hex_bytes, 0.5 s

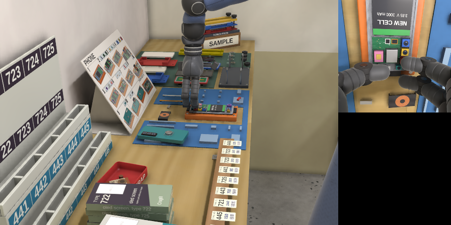R 58 625 1428, -3 99 -13, -19 -13 -97, 14, tips 0 -19 158, 15 18 160, -15 17 160. Camera 657, -1 41 91, 100 4 0

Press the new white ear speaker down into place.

7F77A474C800800800E7680080F7FB800800800800800800
